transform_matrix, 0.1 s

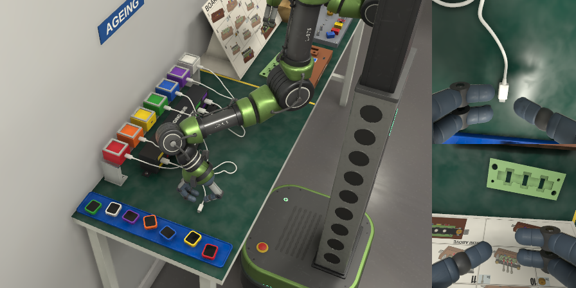R 337 -289 157, 8 1 -100, -15 99 0, 22, tips 0 -20 130, 12 19 131, -12 19 131. L 250 458 34, -5 1 -100, -99 -9 4, 18, tips 0 18 129, 12 -17 131, -12 -17 131. Base. Camera -214 1330 1292, 30 -63 -72, -90 -43 0
right matrix: -0.985 -0.152 0.079 0.337 -0.151 0.988 0.014 -0.289 -0.080 0.002 -0.997 0.157; gripper: 0.022; thumb: 0.000 -0.020 0.130; index: 0.012 0.019 0.131; middle: -0.012 0.019 0.131
left matrix: 0.092 -0.995 -0.045 0.250 -0.996 -0.093 0.009 0.458 -0.013 0.044 -0.999 0.034; gripper: 0.018; thumb: 0.000 0.018 0.129; index: 0.012 -0.017 0.131; middle: -0.012 -0.017 0.131
base: 0.000 0.000 0.000

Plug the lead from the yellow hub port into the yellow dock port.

right matrix: -0.985 -0.152 0.079 0.337 -0.151 0.988 0.014 -0.290 -0.080 0.002 -0.997 0.157; middle: -0.012 0.020 0.131
left matrix: 0.110 -0.993 -0.052 0.250 -0.994 -0.110 0.005 0.458 -0.011 0.051 -0.999 0.029; middle: -0.012 -0.018 0.131
